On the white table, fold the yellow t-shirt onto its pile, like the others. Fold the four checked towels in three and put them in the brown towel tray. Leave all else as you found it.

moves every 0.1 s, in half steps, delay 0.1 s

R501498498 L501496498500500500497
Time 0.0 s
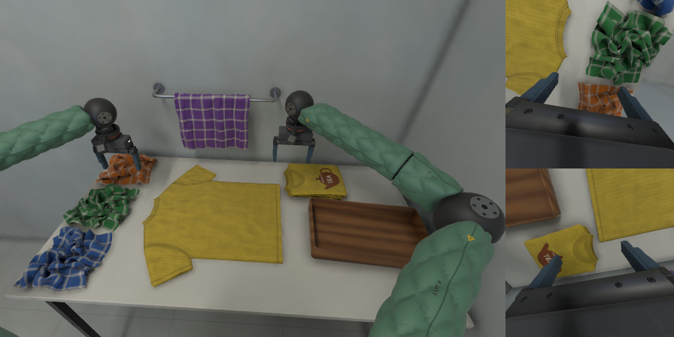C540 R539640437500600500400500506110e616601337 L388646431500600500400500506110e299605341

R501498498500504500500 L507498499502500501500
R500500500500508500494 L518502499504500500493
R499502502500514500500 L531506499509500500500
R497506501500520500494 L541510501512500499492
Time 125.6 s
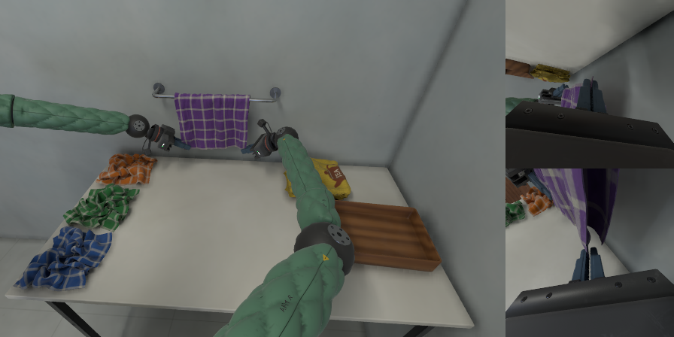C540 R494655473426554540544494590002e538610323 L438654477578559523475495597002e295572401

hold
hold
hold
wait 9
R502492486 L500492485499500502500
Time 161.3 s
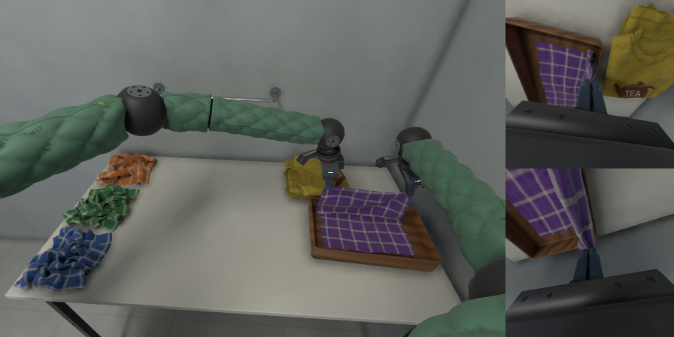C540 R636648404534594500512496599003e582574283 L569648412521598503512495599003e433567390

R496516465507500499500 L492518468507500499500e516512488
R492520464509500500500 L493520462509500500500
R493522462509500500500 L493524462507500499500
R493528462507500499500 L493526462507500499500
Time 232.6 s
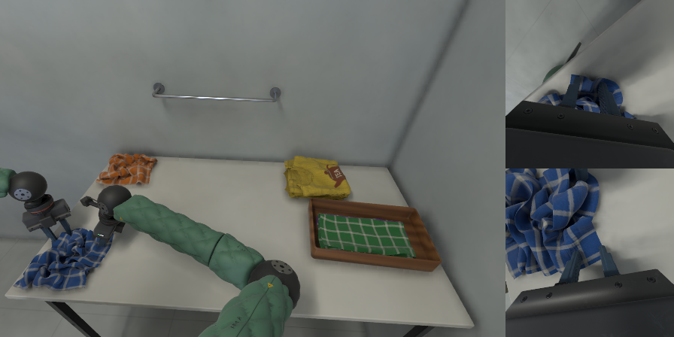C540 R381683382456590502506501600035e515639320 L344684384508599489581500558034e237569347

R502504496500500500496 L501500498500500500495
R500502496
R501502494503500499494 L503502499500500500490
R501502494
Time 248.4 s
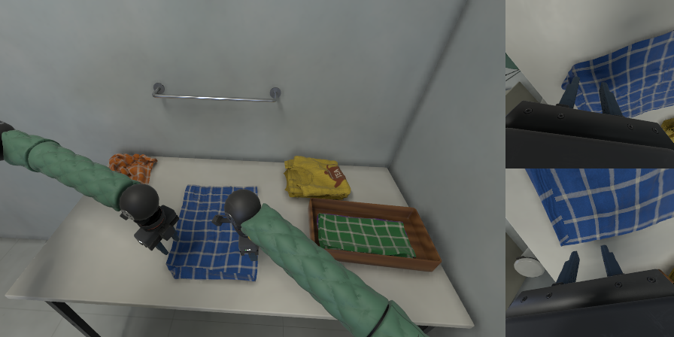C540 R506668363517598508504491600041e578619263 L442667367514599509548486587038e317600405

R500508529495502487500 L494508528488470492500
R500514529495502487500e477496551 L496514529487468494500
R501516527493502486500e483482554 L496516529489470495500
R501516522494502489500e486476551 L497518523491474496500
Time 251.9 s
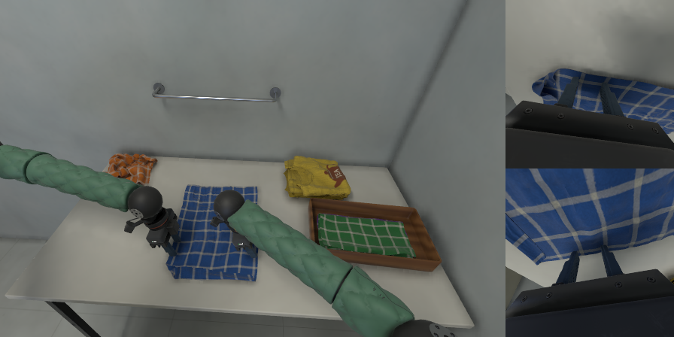C540 R506682372534594498506500600041e571617280 L442682373521598498506500600041e308609399

R501502498 L502502496
R501504498 L502504496
R501504498 L501504498
R501502498 L501502498
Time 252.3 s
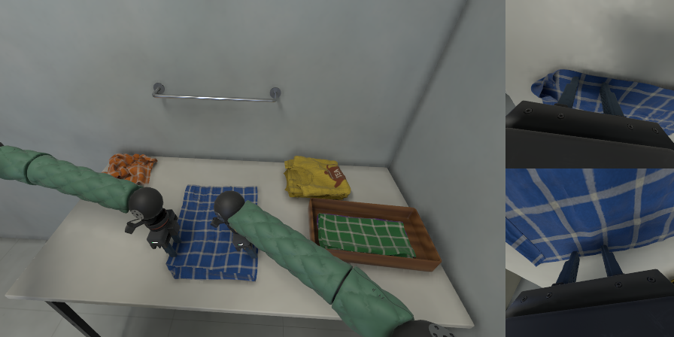C540 R507683373534594498506500600041e571618280 L442683373521598498506500600041e309610399

R499502497 L501502498
L501504498
hold
hold
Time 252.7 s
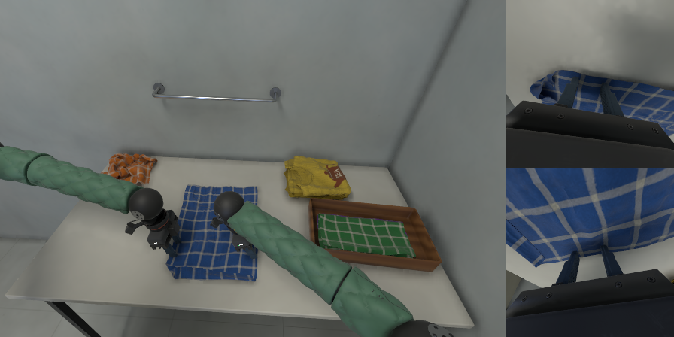C540 R506683373534594498506500600041e571618280 L442683373521598499506500600041e309610399

R501502498500500500496 L500504500500500500496
hold
R502504501500500500490 L500502500500500500490
R502502501 L499502502
R502502501500500500495 L499502502499500502495
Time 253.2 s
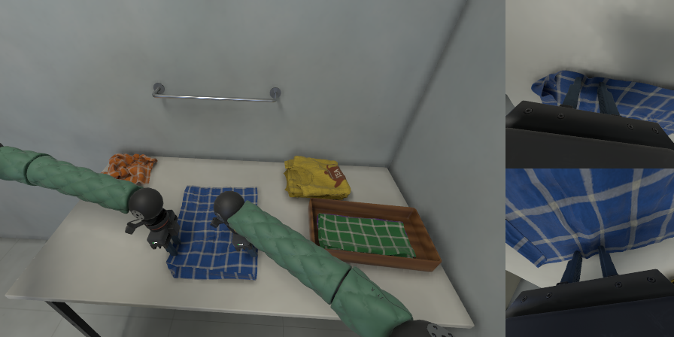C540 R506683373534594498506500600031e571618280 L442683374521598499506500600031e308610399

L499504502
R502502501500500500495 L502502501502500501495
L501502503
R500502500500500500494 L500502500500500500494
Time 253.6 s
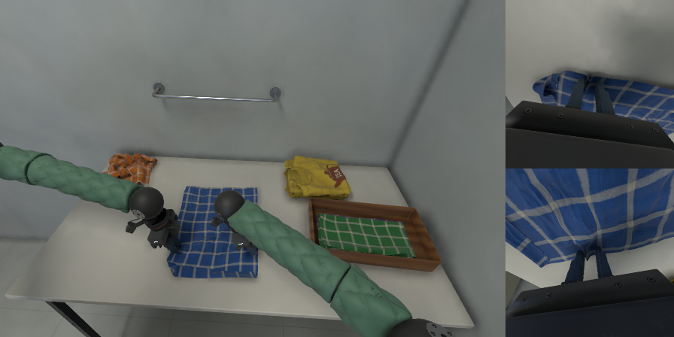C540 R506683374534594498506500600021e571618281 L442683374521598499506500600021e309610399

L499502502
R500502500500500500495 L499502502500498500495
hold
R503502499500500500495 L500502500500500500495
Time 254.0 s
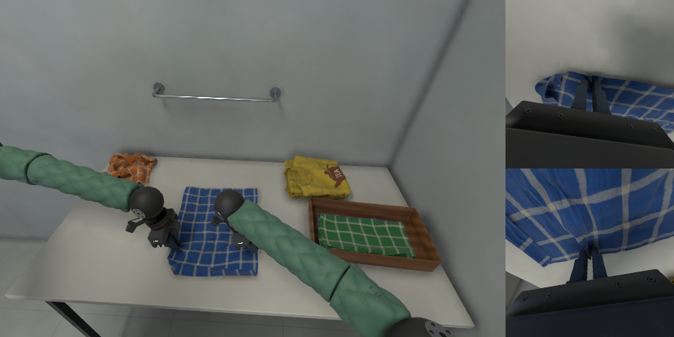C540 R506683374535594498506500600011e570618281 L442683375521598499506500600011e308610399

R502502501500500500495 L501502503500500500495
hold
L500504500
hold
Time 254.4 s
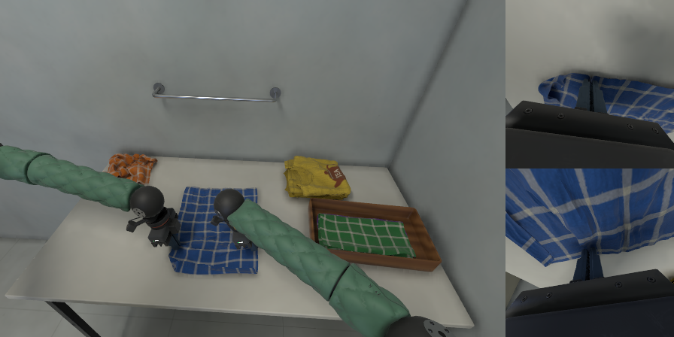C540 R506683375535594498506500600003e570618282 L442683375521598499506500600003e308610399

L501502498
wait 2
R503492499 L500490500502500501500
R503480499502500501500 L501478503
R503464499504500500500 L502464505
R503452499 L499454506503500499500
R504442500504500500500 L501442507504500500500
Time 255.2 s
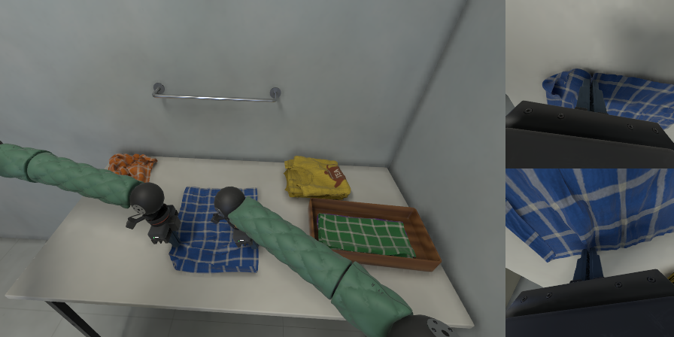C540 R507680375535594499506499600003e571616282 L442680377521598499506500600003e308608399

R504432502 L502432510506500501500
R506426501504500500500e512462508 L504424511
R510418502506500501500e519434511 L506416511504500500500
R512410503506500501500e520430509 L508410508506500501500
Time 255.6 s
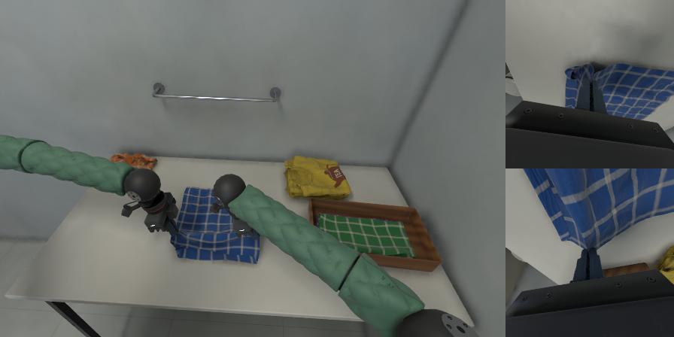C540 R508666376535594502506496600003e574609282 L443666379521598502506496600003e308602401

R512412503506502501500e518426508 L508412506506502501500
R514412502506502501500e516422507 L513412506506502501500
R519410502504500500500e514434502 L517410506506502501500
R520414500504500500500e515442496 L521412503506500501500
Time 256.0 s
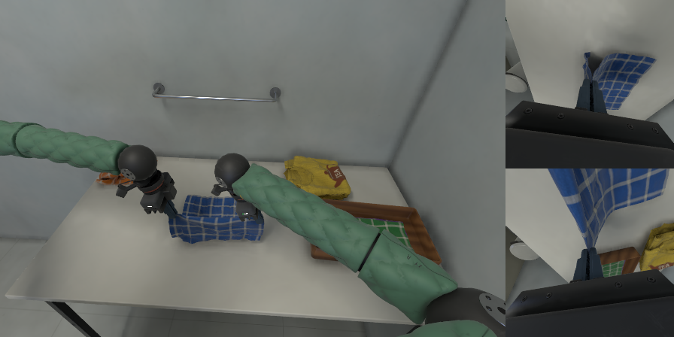C540 R510648377535594506506491599003e579592283 L444648381521598507507492599003e310594404

R522414501506502501500e515426496 L523414502507500499500
R523414502506502501500e515432491 L525414502
R528414501505502498500e511450490 L528416501504502500500
R530416500505502498500e510460487 L534416502506502501500
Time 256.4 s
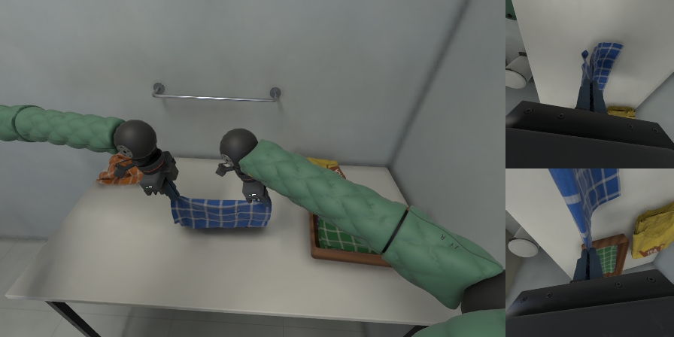C540 R515629377535593510507487599003e582577280 L449629382521597511507488599003e316586408

R536418498506500501500 L539420502508500501500e552462521
R545424498506500501500 L546424501507500499500e557464519
R554428498504502500500 L552428501504502500500e567466517
R560438498503502499500 L561438501e576474516
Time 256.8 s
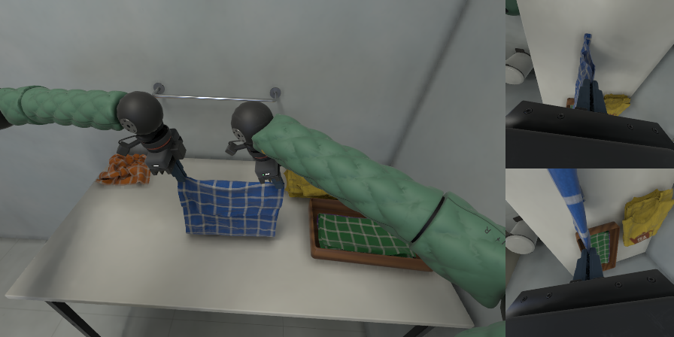C540 R523612378535593514507483598003e586568275 L457612383522596515508483598003e327577412

R566442499 L567442502503502499500e584476513
R571450497503500499500 L572450499e580478512
R573452498503502499500 L572452499503500499500
R574458496 L575458498
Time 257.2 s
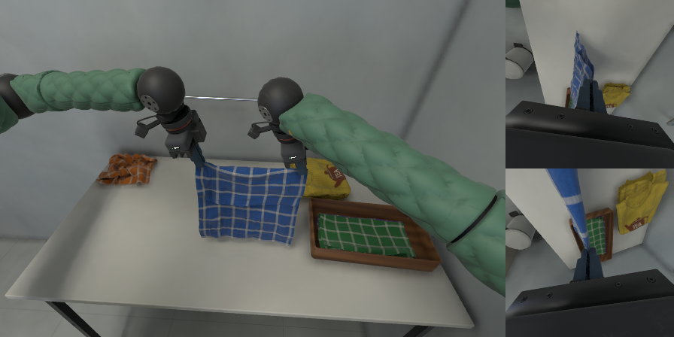C540 R537600377536592515508481598003e589563266 L472600383522596516509482598003e343570414

R574462496503500499500 L575464498503502499500
R580466496 L580468498
R582474497503502499500 L582474497
R583484495 L583484495
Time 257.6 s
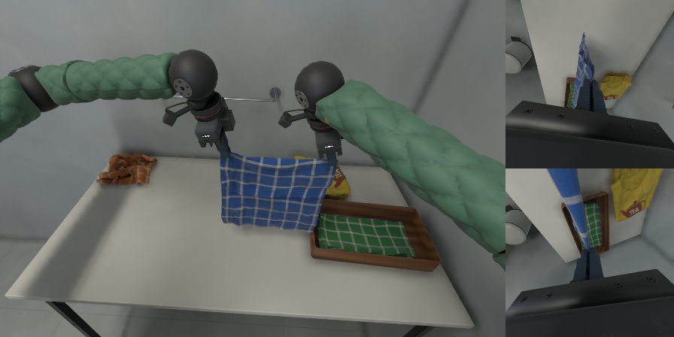C540 R554593377536592516509480598003e592560257 L489593383522596517510480598003e361565415

R581490495 L580492496
R584494494498500499500 L583494495e586498490
R579496494e500504496 L581496495500502500500e583496487
R580496492498502499500e503504484 L580496492498502499500e585500485
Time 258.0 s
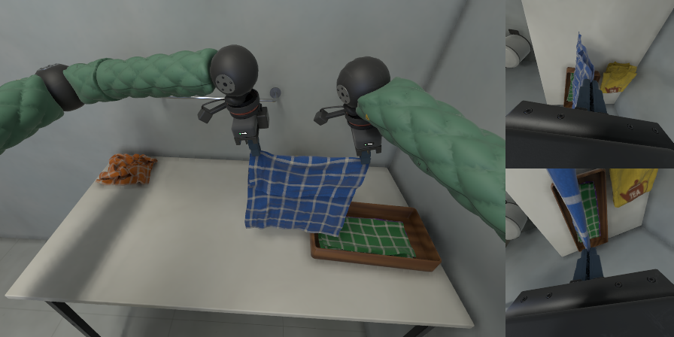C540 R573591375536592516510480597003e594560249 L508591382522596517510480598003e379564413

R581496490498502499500 L581498490e586506479
R584494489498500499500 L583496491498500499500e582504478
R583500487498500499500 L584500489498500499500e584506474
R581498486498502499500e500504500 L584498489498502499500e583504471
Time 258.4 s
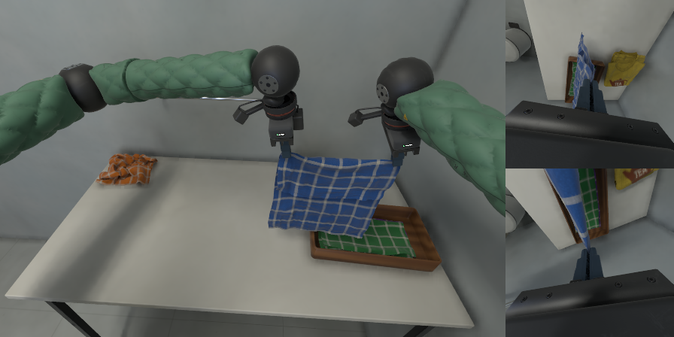C540 R592591373536592514510482598003e595560243 L526591380521596515511482598003e396562409

R581498486498502499500e502512496 L582500488498502499500e585504466
R583496485498500499500e501508498 L582498488e584508463
R582496484498500499500 L581498486499500497500e582504462
R573500484e498506504 L572500486496500498500
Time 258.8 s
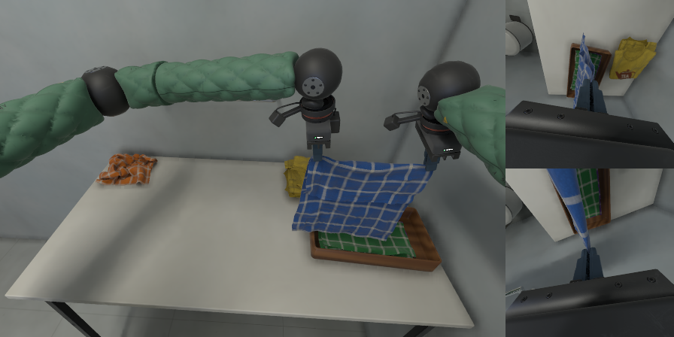C540 R610592370536593512511483598003e595560238 L545592378521597514512484598003e413561402

R563498486498500499500 L563500486e574504461
R552504486e499516513 L553504489e559506465
R543492491 L545494492e554496467
R535502491498502499500 L535502491498502499500
